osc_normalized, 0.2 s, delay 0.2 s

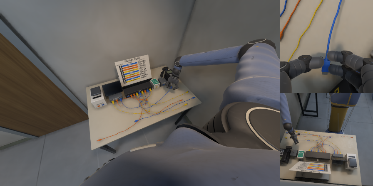R 650 -650 94, -1 -5 -100, 84 54 -4, 6, tips 0 -16 158, 15 10 159, -15 15 159. Base. Camera 125 -39 936, 57 -23 -79, -38 -92 0

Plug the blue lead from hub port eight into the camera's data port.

[0.075, 0.005, -0.003, 0.003, 0.004, 0.214, 1.00, 0.000, 0.006, -0.003, 0.000, 0.000, 0.000, 0.000, -0.007, -0.001, 0.000, 0.000, 0.000]
